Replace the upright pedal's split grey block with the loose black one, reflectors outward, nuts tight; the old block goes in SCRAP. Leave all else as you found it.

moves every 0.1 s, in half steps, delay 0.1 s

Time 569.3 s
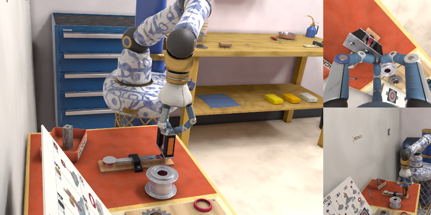C523 R515610466500600500557501418015t500485632i514508633m487508633e530530545

R499498498500386500500
R500500500501386502500
R500500500500386500500t500503500i498498500m502499500e491492501
R500500500500384500500t500505500i496497500m504498500
R500500500499388503500i496497500e501500502
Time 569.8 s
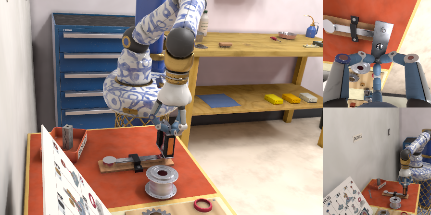C523 R515610466500600500600500507013t500486632i513508633m488507633e524525544

R498498501498406501500t500504500i495497500m504497500
R501500502500430500500t500504501i495497500m504497500
R500500500500462500500t500499500i500500499m504497500
Rt500501499i498499498m501500499
R500502500500498500500t500503497i495497496m505498496
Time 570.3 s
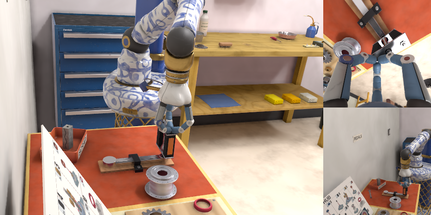C523 R515610466500600500576500565004t500489633i509505633m492504634e523524545

Ri494497496
Ri494496496m505497496
R500500500500508500500t500504498i494495496m506497496
R500500500500548500500t500505497i493495495m507497495
R500500500500590500500
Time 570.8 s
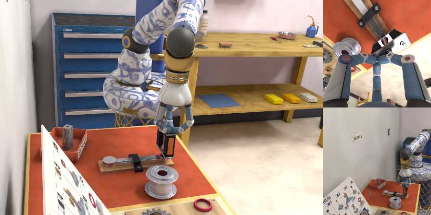C523 R515610466500600500579500561004t500490633i509506633m492504633e523524545

R500500500500610500500t500506496i492494494m508496494
R500500500499612498500i491494493m509496493
R500500500499616498500t500507495m510495493
R500500500501616497500i490493492m510495492
R500500500502616499500t500508494i489492491m511495491
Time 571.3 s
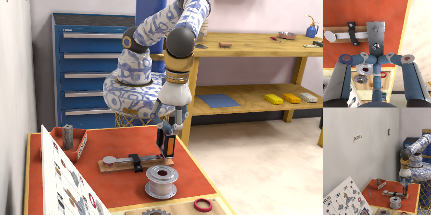C523 R515610466500600500594500466004t500490633i509506633m492504633e529529545

R501500502500614500500
R501502502500612500500t500509493i488492490m512494490
R501502502499614498500t500510493i487491489m513494490
R502500503499616498500i486491488m514493489
R502500503500616500500
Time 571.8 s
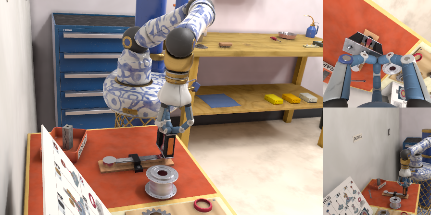C523 R515610466500600500519500402004t500490633i508506633m492504633e534536545

R503502501500614500500t500511492i485490487m515492488
R503502501499614498500t500511491i485489486m516492487
R503500501499614498500t500512491i484489485m516491486
R503500501500614500500
R503500501500616500500t500513490i483488484m517491485
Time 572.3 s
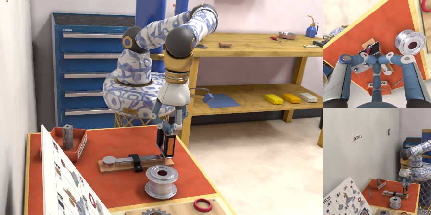C523 R515610466500600500425500434004t500490633i508506633m492504633e538542544

R503500501499616498500
R503502501499616498500
R502502499500616500500t500513489i481490482m517488483
R502502499500614500500e503512498
R502502499499616498500e500500500
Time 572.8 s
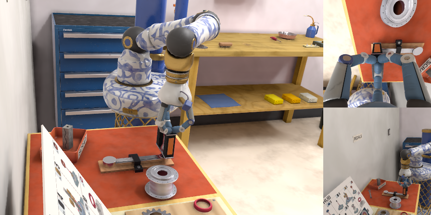C523 R515610466500600500405500532005t500490633i510504634m493507633e540547544

R502502499499614498500i480491482m516487484
R502500499500610500500t500510492i484493487m512490488
R502500499500594500500t500504497i494497496m505496496e502506499
R500500500500562500500t500499500i500501500m499500500
R500500500500494500500t500498500i501501500m498500500
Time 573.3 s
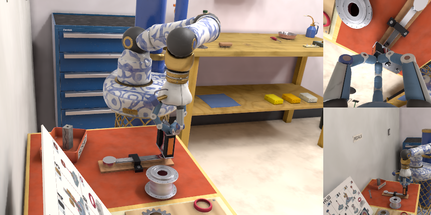C523 R515610466500600500469500595005t500490633i511503634m493508633e541548544

R500502500500426500500t500497500i502502500m497501500
R500500500500392500500t500497500i503502500m497502500
R500500500500384500500t500495500i505503500m495503500
R498500501501386502500i502503500m496501500
R498500501501386502500i501502499
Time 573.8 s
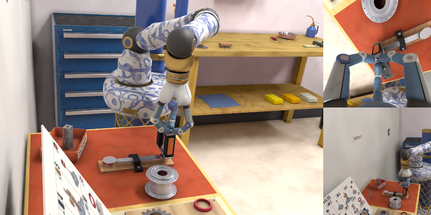C523 R516610466500600500414500552014t500485633i514506634m489509633e539545544

R500500500500384500500t500500499i499501499m498499499
R500498500500384500500
R500498500500384500500
R500500500500386500500m500499500
R500500500500386500500
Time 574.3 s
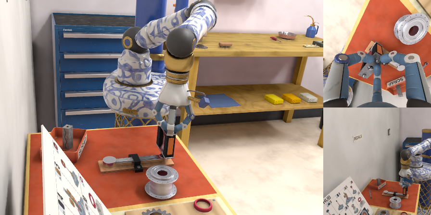C523 R516610466500600500413500451016t500484632i514508633m486508632e536538545

R498500501501386502500
R498500501501386502500
R500498500500386500500
R500498500500386500500
R500498500500386500500
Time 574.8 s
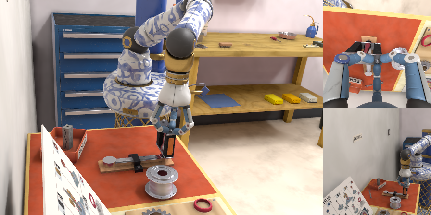C523 R515610467500600500497500400016t500484632i514508633m487508632e532532545

R499500498501384502500
R500500500501386502500
R499498498500386500500
R500498500500386500500
R500500500500386500500e491490501
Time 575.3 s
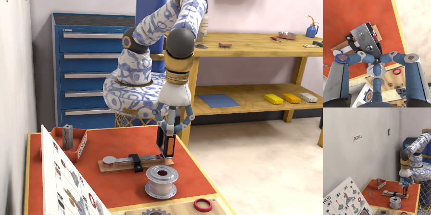C523 R515610466500600500585500448016t500484632i514508633m487508632e526527544

R500500500501386502500t500502500i497499500m502499500
R500500500499384503500t500505500i495497500m504498500e501498502
R500498500500388500500e504502502
R501500502500406500500t500504500i495497500m504498500
R500500500500430500500t500504500i495497500m504497500e498498501
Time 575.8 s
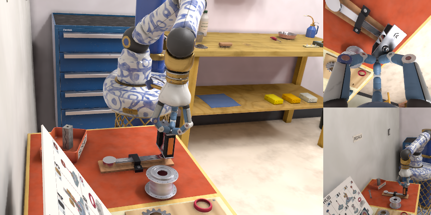C523 R516610466500600500589500545007t500489632i510506633m490506633e525525544

R498500501500464500500t500499500i500500499m504497500
R500500500500502500500t500499500m504497500
R500502500500550500500t500503498i495496496m504498497
R498500501500590500500t500508495i489493492m509495492
R498500501500610500500t500513491i483490487m514492486
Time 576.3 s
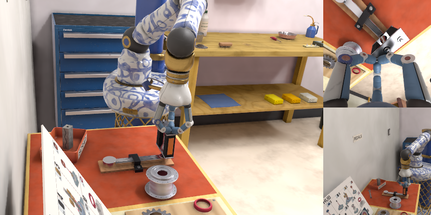C523 R516610466500600500590500545004t500489633i509505632m493504633e525526545

R500500500500614500500t500514489i482490484m517490483
R500502500499614498500m517488483
R500502500499616498500i480492484m516487483
R500502500500616500500
R498502501500614500500i479495484m515484483
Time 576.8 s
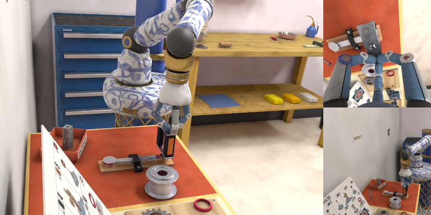C523 R515610466500600500584500445005t500489633i510501633m494508633e531532545

R499500503499612498500
R499500503499614498500e509512499
R501500502501614497500i479496484m513483483
R501500502502616499500
R501500502500614500500i478498484m512480483
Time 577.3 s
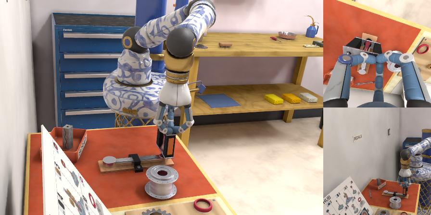C523 R515610466500600500496500400005t500490633i510500633m495510633e535537545

R498500501500614500500
R498500501499614498500t500513491i478501485m510477484
R497500502499614498500t500513491i481496485m514483484
R498498504499614498500m512483485
R495498503500616500500t500513491i482496486m508485489
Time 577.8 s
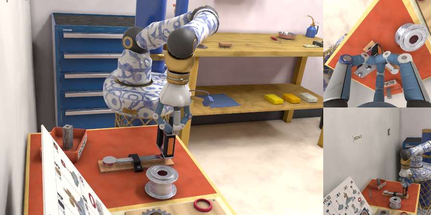C523 R516610466500600500412500452001t500492632i508498631m502509629e539543544

R498500504500616500500m507485489
R499502503500614500500t500511493i482496488m506486490
R499502503499612498500t500509495i485498491m503488493
R498502501499614498500t500506497i488500495m500490496e503504501
R498502501500614500500t500504498i492502497m497492498
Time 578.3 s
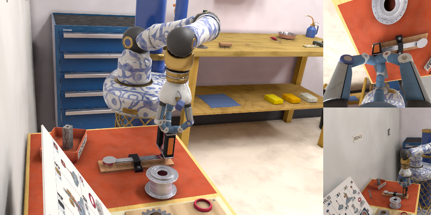C523 R515610466500600500414500551000t500493631i508498631m503508630e541547544

R501502502500612500500t500503499i493502498m497495500
R501504502500592500500t500501499i496504499m495497500
R503504501500568500500t500496500i502504500m491500501
R503504501500538500500t500493500i505506500m488502502
Rt500492501i506507501m487501503
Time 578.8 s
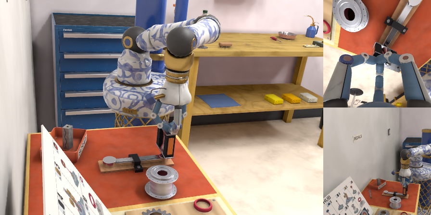C523 R515610466500600500479500598002t500490632i508502632m498509630e541550543

R502500499500502500500i505506501m489500503
Rt500498500i504505501m495499501
Ri501502500
R501498502t500498500i502501500m498500500
R500484500t500492500i506503500m494504500
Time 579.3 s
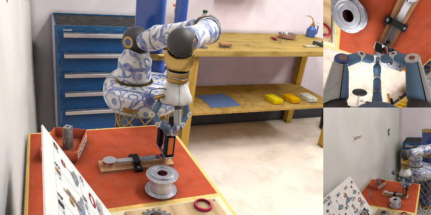C523 R515610466500600500481500598017t500484632i514509632m486508633e541550543

R498470501t500487500i511506500m489507499
R496458505496498498500t500488501i511506500m489506500
R498450511491496496500
R496450517481494496500t500497500
R495454522472492497500
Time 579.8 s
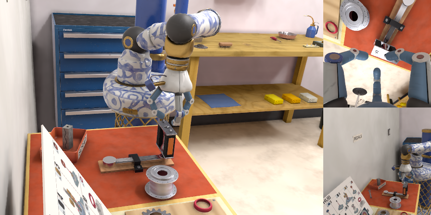C523 R515601467501600495479505598043t500470633i526515632m474514633e541545546

R495458525469490496500
R494458528466488495500
R493458526468488494500
R491458527468490494500
R493458526467490497500
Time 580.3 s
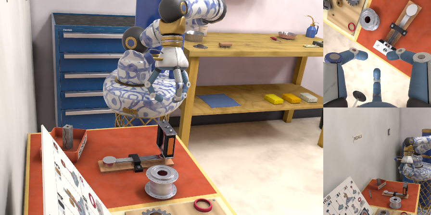C523 R513589473508594466471535589045t500470633i527515632m474515633e547536563

R493462526469490496500
R493466523472490497500e506484553
R493472519477492498500e505490542
R498484511487496499500e503496524
R499494503
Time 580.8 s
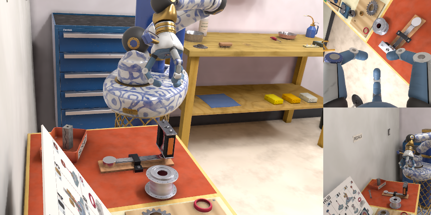C523 R512580478515582445466556575045t500470633i527515632m474515633e549530579

hold
hold
hold
hold
hold
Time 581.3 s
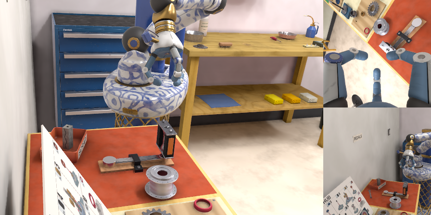C523 R512580478515582445466557575045t500470633i527515632m474515633e549530579

hold
hold
hold
hold
hold
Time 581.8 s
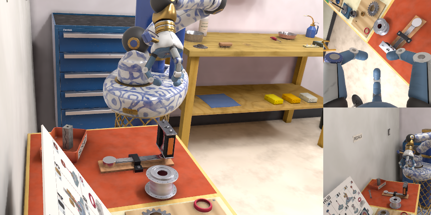C523 R512580478515582445466557575045t500470633i527515632m474515633e549530579

done
